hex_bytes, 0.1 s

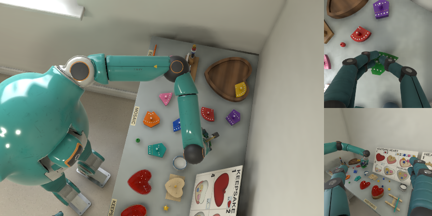R -250 1214 62, 92 7 38, 38 1 -93, 126, tips 0 -75 146, 12 74 147, -12 74 147. L 198 1533 470, 27 82 51, 52 32 -79, 3, tips 0 11 145, 12 -6 146, -12 -12 148. Base. Camera 1592, 2 93 36, 100 -2 0

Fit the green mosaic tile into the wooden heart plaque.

8008008008008008000008008008008008008008008008007FE7F67FC80B7F67E9FFF800800800800800800800800800800800800
